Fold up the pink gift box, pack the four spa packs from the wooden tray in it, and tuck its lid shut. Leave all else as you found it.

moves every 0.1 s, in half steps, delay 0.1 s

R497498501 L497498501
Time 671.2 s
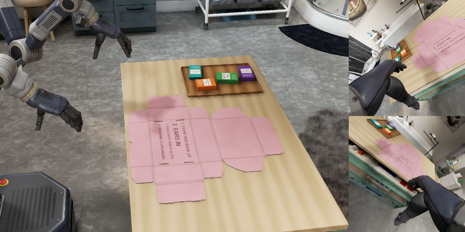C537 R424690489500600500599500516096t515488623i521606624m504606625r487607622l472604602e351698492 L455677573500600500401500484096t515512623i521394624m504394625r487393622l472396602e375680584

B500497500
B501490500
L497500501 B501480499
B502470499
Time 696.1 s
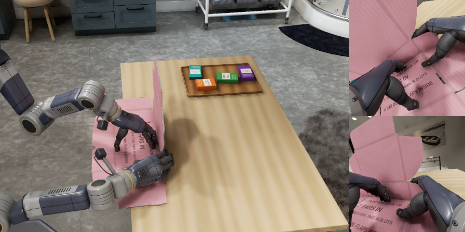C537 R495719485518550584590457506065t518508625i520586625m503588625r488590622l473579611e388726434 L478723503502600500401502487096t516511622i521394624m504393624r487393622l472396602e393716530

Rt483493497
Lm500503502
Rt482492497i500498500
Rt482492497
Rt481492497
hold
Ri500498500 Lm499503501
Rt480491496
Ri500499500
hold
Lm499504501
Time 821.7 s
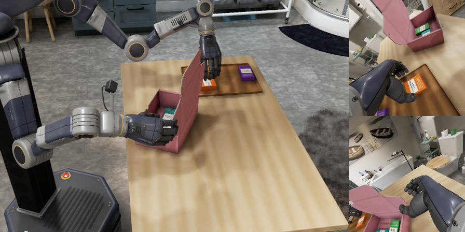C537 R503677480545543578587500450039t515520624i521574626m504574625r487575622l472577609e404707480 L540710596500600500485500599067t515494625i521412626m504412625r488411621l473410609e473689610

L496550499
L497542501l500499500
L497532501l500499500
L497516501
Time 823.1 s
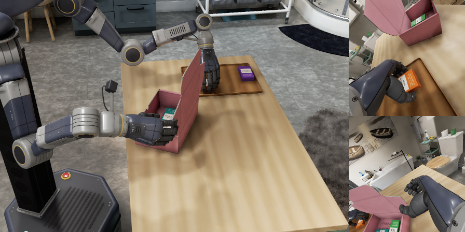C537 R503677480545543578587500450039t515520624i521574626m504574625r487575622l472577609e404707480 L539722596500600500485500599056t515490625i521419626m504419625r488419621l472418609e468695610

Lt500496500i500505500m500505500r500505500l500504500
Lt500501500i500505500m500505500r499505500l500504500
Lt500498500i500501500m499500500r500501500l500504500
Lt500492500i500502500
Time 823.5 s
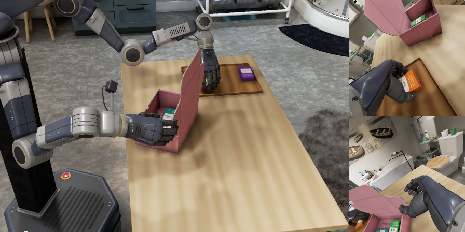C537 R503677480545543578587500450039t515520624i521574626m504574625r487575622l472577609e404707480 L539722596500600500485500599053t515491625i521423626m504423625r487424621l472423609e468695610

L497500501t500486499i500503500m500500499
Li500505499m501502499
Lt500487499i500507499m501505500r500501500
Lm500505500
hold
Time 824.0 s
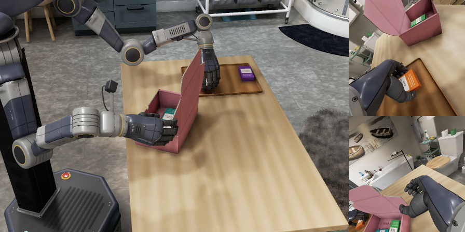C537 R503677480545543578587500450039t515520624i521574626m504574625r487575622l472577609e404707480 L539722596500600500485500599050t516488625i521422626m504422625r488422621l472424609e468695610

Lm500504499
Lt499488498
hold
L499496502
L499492502
L499474502
L496456499500502500500
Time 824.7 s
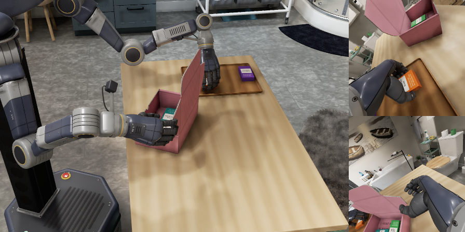C537 R503677480545543578587500450039t515520624i521574626m504574625r487575622l472577609e404707480 L539721596500600500485500599050t515488624i521423626m504423625r488422621l472424609e468694610

L480444494500506500500e510486488
L462444489500512500500
L453452484500516500500
L454462482500518500500e494510527
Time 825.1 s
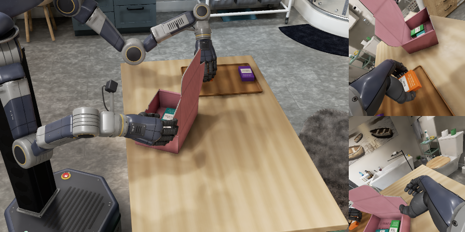C537 R503677480545543578587500450039t515520624i521574626m504574625r487575622l472577609e404706480 L534710595501600500491500600050t515488624i521423626m504423625r488422621l472424609e470693608

L455468480500520500500e494514568
L448470466499524502500e495508573
L439470443499528502500e498500554
L442474424499528502500e505492529
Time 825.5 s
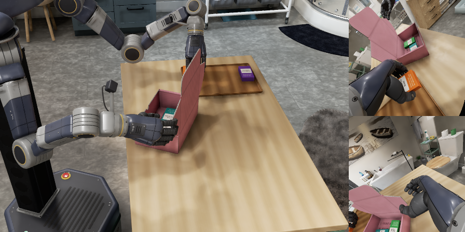C537 R503677480545543578587500450039t515520624i521574626m504574625r487575622l472577609e404706480 L524703588501600500508500600050t515488624i521423626m504423625r488422621l472424609e468695618

L452480409499524502500e511486512
L462486401499518502500e517480504
L466492399499514502500e522476500
L468496400499510502500e520478484
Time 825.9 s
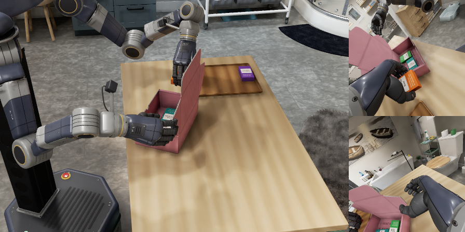C537 R503677480545543578587500450039t515520624i521574626m504574625r487575622l472577609e404706480 L514699568500600500525499597050t515488624i521423626m504423625r488422621l472424609e470692622

L466494399497506501500e514484464
L466494399498504499500
L466494399498504499500
L469498405
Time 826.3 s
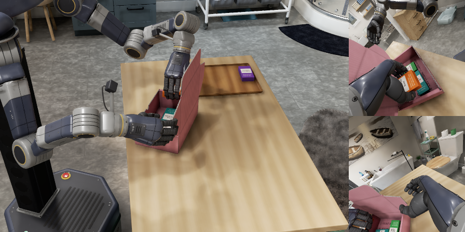C537 R503677480545543578587500450039t515520624i521574626m504574625r487575622l472577609e404706480 L508698545500600501530499596050t515488624i521423626m504423625r488422621l472424609e473689616

L471502414498502499500
L475512426500502500500
L477524440500502500500
L485538461
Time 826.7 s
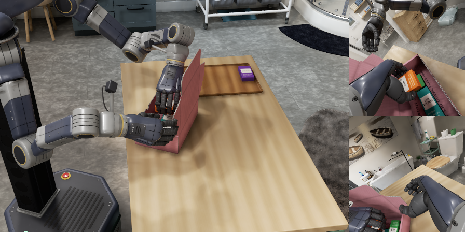C537 R503677480545542578587500450039t515520624i521574626m504574625r487575622l472577609e404706480 L502700527500600501531499595050t515488624i521423626m504423625r488422621l472424609e474686605

L492554483
L497558498
L499554504
L500542507
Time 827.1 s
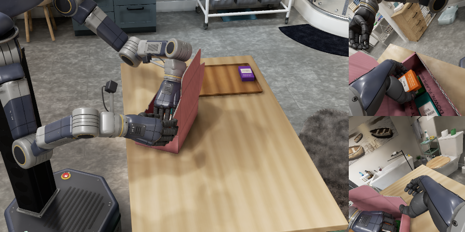C537 R503677480545542579587500450039t515520624i521574626m504574625r487575622l472577609e404706480 L501713523500600500532500595050t515488624i521423626m504423625r488422621l472424609e470691603

L499530504
L499516502498500499500
hold
hold
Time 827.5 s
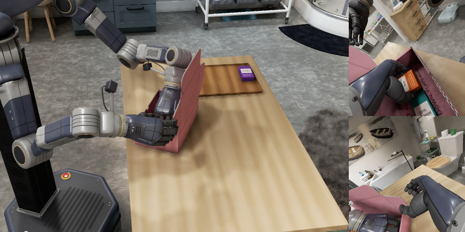C537 R503677480545542579587500450039t515520624i521574626m504574625r487575622l472577609e404706480 L501718523500600500532500595050t515488624i521423626m504423625r488422621l472424609e469693604

Lt500489499m500503499r500502500l501501500
Lt500495500i500503500m500501500r500501500
Lt500501500i500499500m500499500r500499500l500499500
Lt500502500i500498500m500498500r500498500l499498500
Lt500503500i500497500m500497500r500496500l499496500
Lt500503500i500496500m500496500r500495500l500496500
Lt500506500i500492500m500492500r500491500l500488500
Lt500503500m500493500
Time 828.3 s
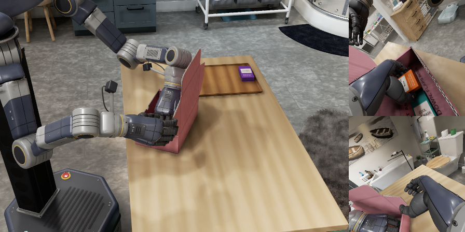C537 R503677480545542579587500450039t515520624i521574626m504574625r487575622l472577609e404706480 L501718523500600500532500595057t515492624i521419626m504419625r488419622l472420609e468693604

hold
hold
hold
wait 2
L497490501
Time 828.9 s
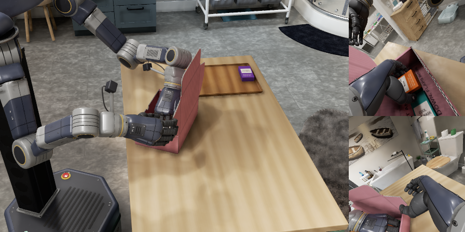C537 R503677480545542579587500450039t515520624i521574626m504574625r487575622l472577609e404706480 L501718523500600500532500595067t515495624i521413626m504412625r488412622l472411609e468693604

L498478499
L497452501
L499424504
L507424529500496500500
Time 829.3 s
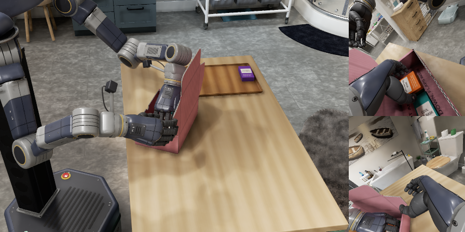C537 R503677480545542579587500450039t515520624i521574626m504574625r487575622l472577609e404706480 L501713523500600500532500595067t515495624i521413626m504412625r488412622l472411609e470691603

L517442561500490500500
L525466586500482500500
L529482598500476500500
L530492604502472501500
